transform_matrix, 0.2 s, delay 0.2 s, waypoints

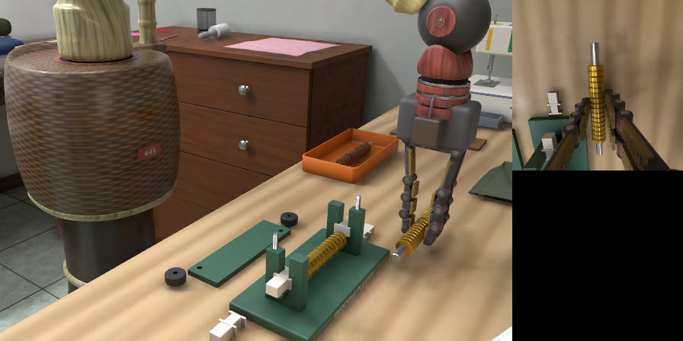R 822 6 49, 0 0 -100, 100 9 0, 23. Camera 1055 -620 383, -61 70 -38, 75 66 1
matrix: -0.089 0.996 -0.004 0.822 0.996 0.089 -0.003 0.006 -0.002 -0.005 -1.000 0.049; gripper: 0.023

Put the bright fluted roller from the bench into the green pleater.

matrix: -0.083 0.997 -0.005 0.821 0.997 0.083 0.005 -0.007 0.006 -0.004 -1.000 0.103; gripper: 0.014
